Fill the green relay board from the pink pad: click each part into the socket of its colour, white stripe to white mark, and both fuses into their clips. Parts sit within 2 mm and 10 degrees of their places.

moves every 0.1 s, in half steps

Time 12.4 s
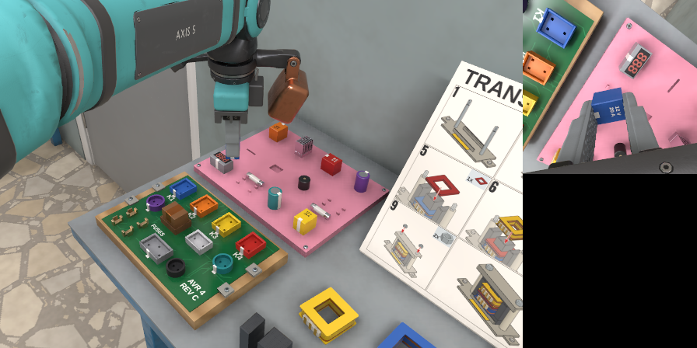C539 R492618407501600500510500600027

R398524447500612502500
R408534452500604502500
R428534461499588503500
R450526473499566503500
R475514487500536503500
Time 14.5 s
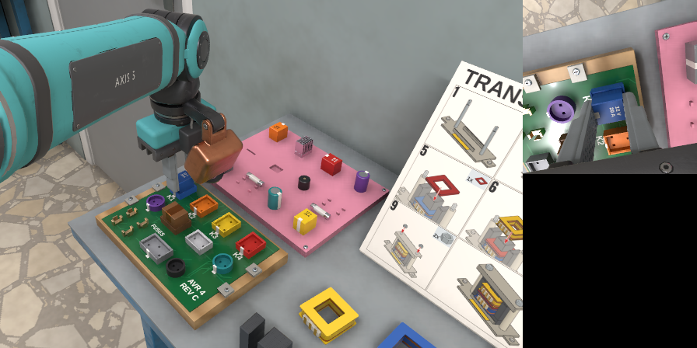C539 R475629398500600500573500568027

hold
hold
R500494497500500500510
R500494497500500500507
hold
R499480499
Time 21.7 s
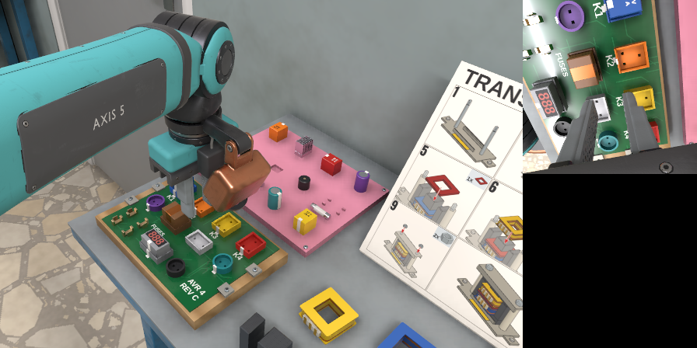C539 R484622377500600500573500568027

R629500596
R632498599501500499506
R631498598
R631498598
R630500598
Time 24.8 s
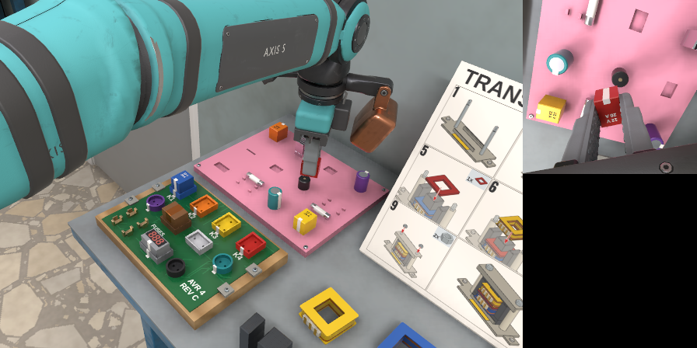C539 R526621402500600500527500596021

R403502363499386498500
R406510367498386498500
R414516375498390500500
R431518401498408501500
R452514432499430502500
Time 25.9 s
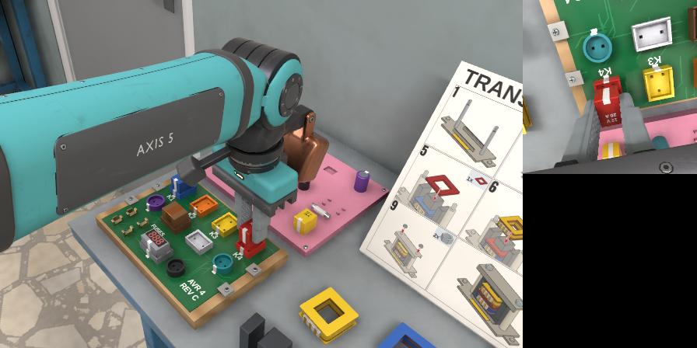C539 R502626369500600500432500573021

R499526499
R499534499
R500536497
R500540497
R499536499
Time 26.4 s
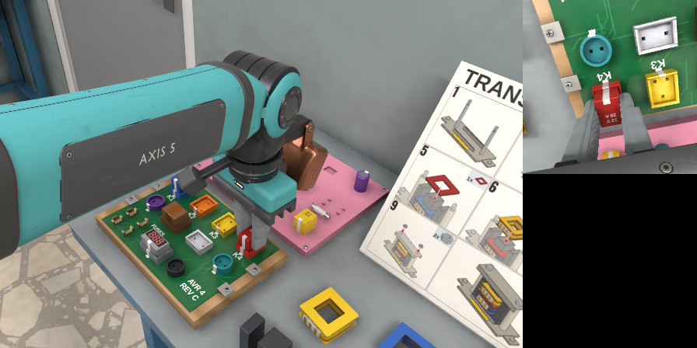C539 R502629369500600500432500573021

R499532499
R499516499
R499498499
R499494499
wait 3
R499494499500500500510
R499494499500500500508
hold
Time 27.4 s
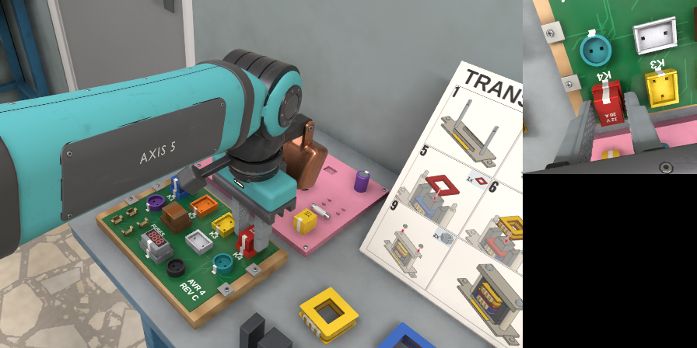C539 R502629369500600500432500573029

hold
R500486497
R500466497
R503452500
R510456507
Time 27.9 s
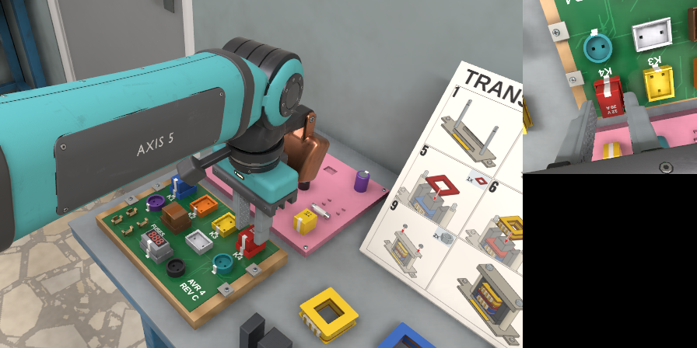C539 R503624369500600500432500573029

R536480523500500500504
R574510547
R597528560
R598532562
R572522545
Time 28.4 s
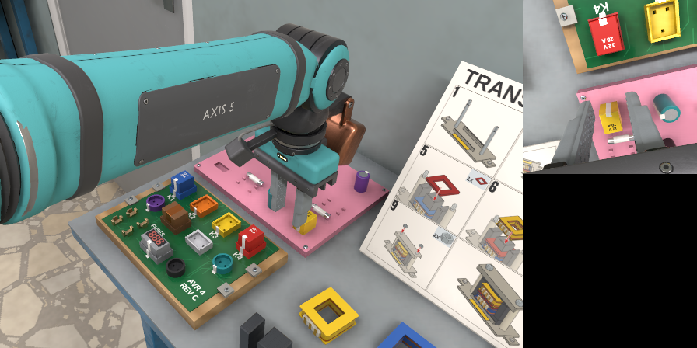C539 R518625379499600500432500573033

R539510523
hold
hold
hold
hold
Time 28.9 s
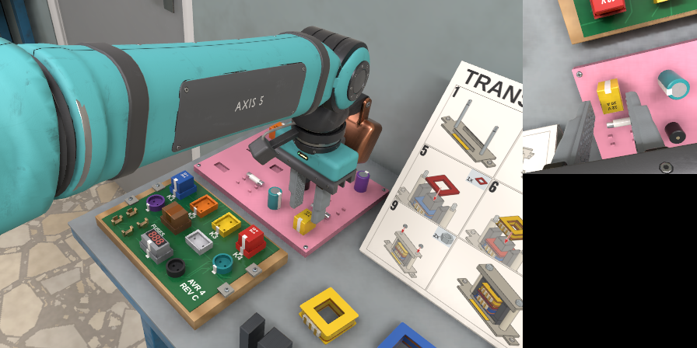C539 R523627382500600500432500573033

R497514500
R497526500
R499530499
R499522499
R499512499
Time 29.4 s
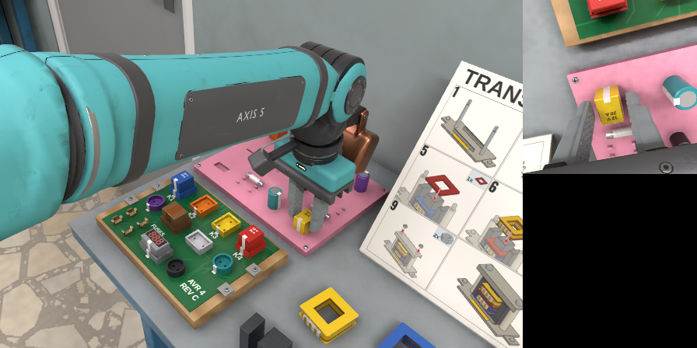C539 R523632382500600500432500573033

hold
hold
hold
R500498497500500500467
hold
hold
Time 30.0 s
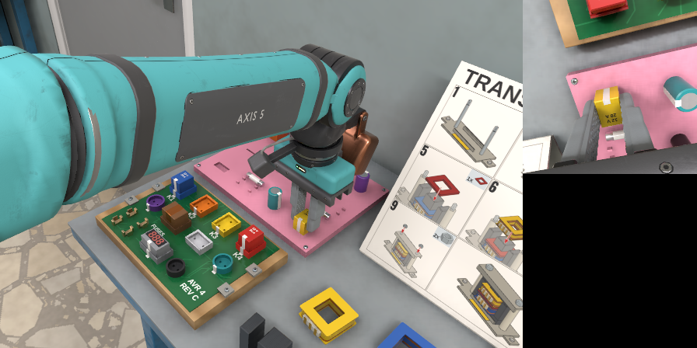C539 R523633382500600500432500573022

hold
R489480498
R473448497
R443428494
R416432490
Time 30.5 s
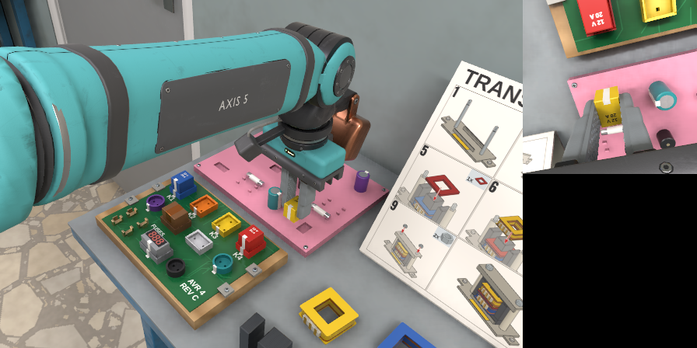C539 R519626381500600500432500573021

R396462488
R389496487
R398520487
R419526490
R446520493
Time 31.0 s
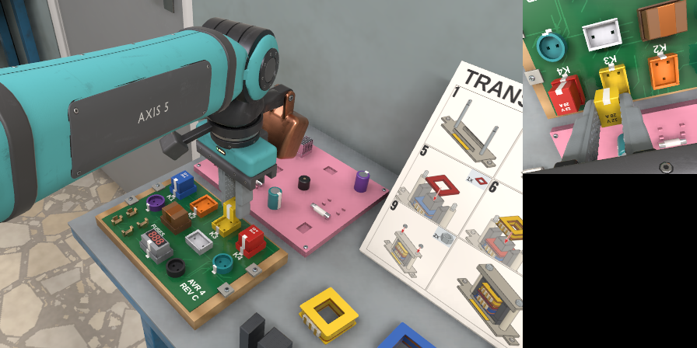C539 R496624379501600500432501573021

R473510497
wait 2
R499498499
hold
R499502499
R499508499
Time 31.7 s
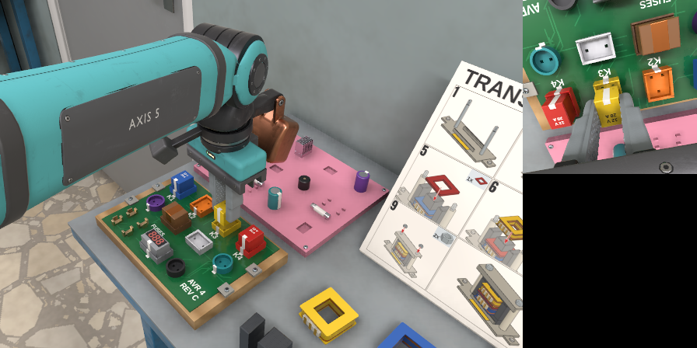C539 R493626379500600500432500573021

R499518499
R499528499
R499534499
R499542499
R499544499
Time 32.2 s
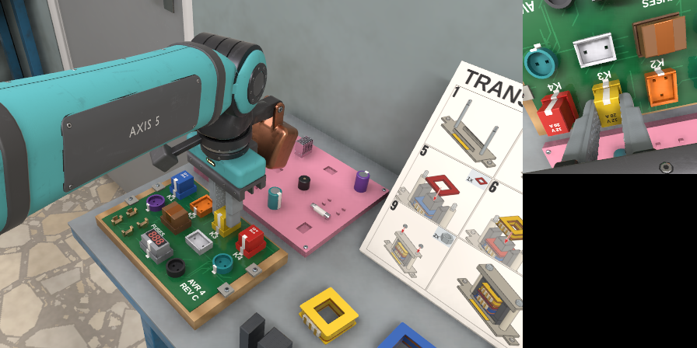C539 R493629379500600501432500573021

hold
R499524499
R499506499
R499496499
R499494499
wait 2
R499494499499500501510
R499494499499500501508
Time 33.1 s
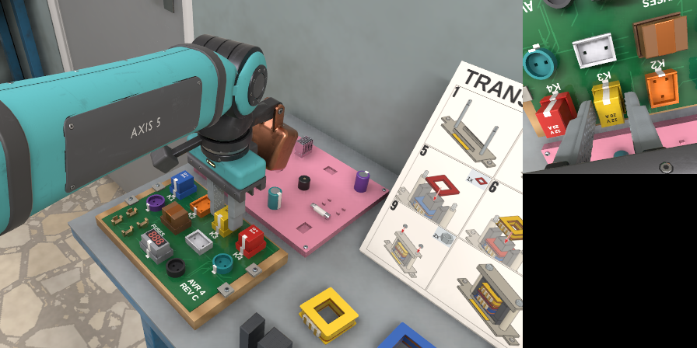C539 R493629379500600500432500573031

hold
R499498499500500500500
R499496499
R500480497
R500466497
R500460497
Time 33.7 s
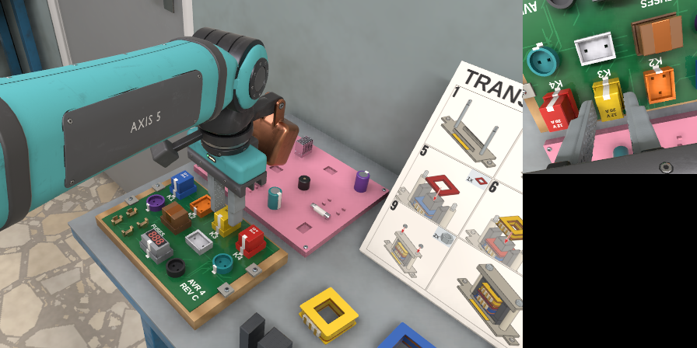C539 R493627379500600500432500573029

R501468501500500500503
R518480516
R539492534
R571500561
R596506584
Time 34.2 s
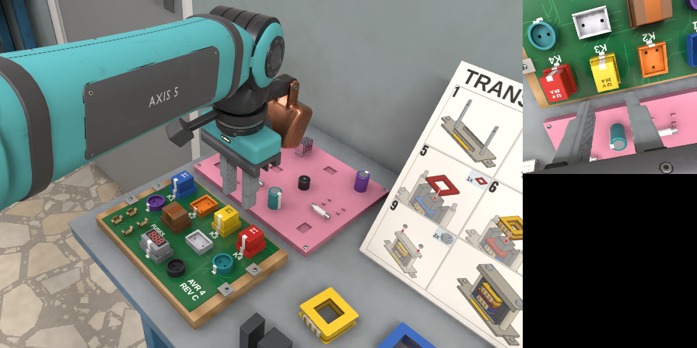C539 R498622383500600500432500573032

R614518598
R615530599
R596534582
R570528560
R538514533
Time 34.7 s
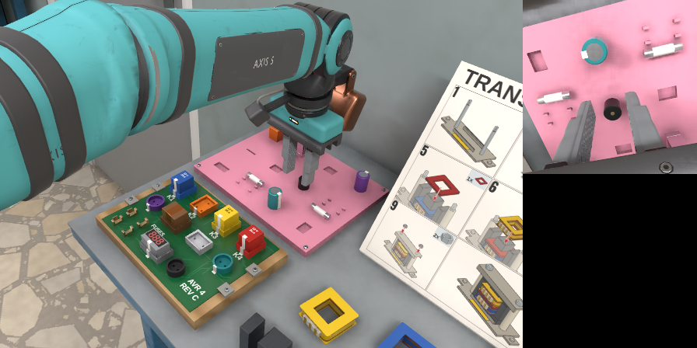C539 R522628404499600500432500573032

R516504512
hold
hold
hold
R499510499
